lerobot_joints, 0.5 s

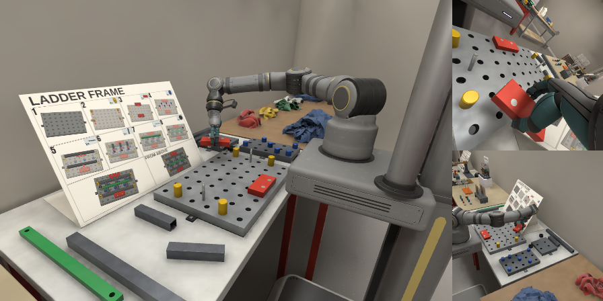R joints 46 85 79 68 -44 86 -99, 508 5 75, 0 0 -100, -44 90 0, 44, tips 13 11 104, 20 67 105, 5 67 105. Torso joints 592. Base. Camera 35 748 388, 46 -81 -37, -86 -51 3
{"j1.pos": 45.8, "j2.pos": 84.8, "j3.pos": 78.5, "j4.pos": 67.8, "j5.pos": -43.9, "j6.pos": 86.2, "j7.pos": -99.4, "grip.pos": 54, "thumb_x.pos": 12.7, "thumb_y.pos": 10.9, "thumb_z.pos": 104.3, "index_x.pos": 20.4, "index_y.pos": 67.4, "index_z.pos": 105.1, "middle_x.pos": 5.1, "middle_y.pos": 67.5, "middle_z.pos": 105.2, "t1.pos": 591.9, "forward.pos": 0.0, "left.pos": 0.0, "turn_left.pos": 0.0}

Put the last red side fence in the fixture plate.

{"j1.pos": 33.2, "j2.pos": 85.4, "j3.pos": 77.3, "j4.pos": 60.7, "j5.pos": -46.1, "j6.pos": 96.9, "j7.pos": -114.7, "grip.pos": 36, "thumb_x.pos": 14.8, "thumb_y.pos": 41.7, "thumb_z.pos": 95.7, "index_x.pos": 18.9, "index_y.pos": 50.8, "index_z.pos": 102.1, "middle_x.pos": 5.1, "middle_y.pos": 51.9, "middle_z.pos": 101.0, "t1.pos": 592.0, "forward.pos": 0.2, "left.pos": 0.2, "turn_left.pos": 0.0}
